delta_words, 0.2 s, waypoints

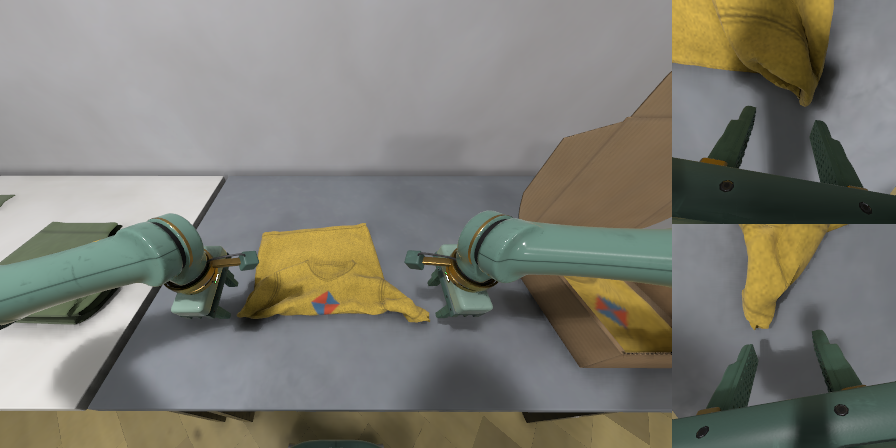R 208 427 216, 0 99 16, -1 -16 99, 53. L -220 428 215, 0 98 17, 2 17 -98, 53. Base. Head 0 45. Camera 495, 0 71 71, 100 0 0

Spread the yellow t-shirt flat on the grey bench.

R left 19 up 53 away 34 tipnear 5 open 19 L right 2 up 54 away 43 tipnear 5 open 20 B500500500 E504499
